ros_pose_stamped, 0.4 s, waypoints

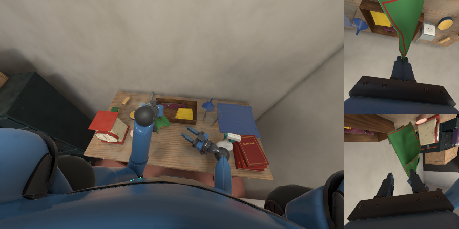R 405 -41 248, 53 84 -11, -85 53 0, 44. L 483 134 368, 73 -1 -68, 1 100 -1, 6. Base. Camera 101 8 879, 55 7 -83, 12 -99 0
right_pose: {position: {x: 0.4053, y: -0.0413, z: 0.2475}, orientation: {x: -0.360, y: 0.651, z: 0.322, w: 0.586}}
right_gripper: {position: 0.0439}
left_pose: {position: {x: 0.4833, y: 0.1341, z: 0.3683}, orientation: {x: 0.002, y: 0.917, z: -0.004, w: 0.400}}
left_gripper: {position: 0.0055}
base: {forward: 0.0000, left: 0.0000, turn_left: 0.000}

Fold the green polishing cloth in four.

right_pose: {position: {x: 0.4056, y: -0.0414, z: 0.2478}, orientation: {x: -0.360, y: 0.651, z: 0.322, w: 0.586}}
left_pose: {position: {x: 0.4833, y: 0.1341, z: 0.3684}, orientation: {x: 0.002, y: 0.917, z: -0.004, w: 0.400}}
left_gripper: {position: 0.0010}
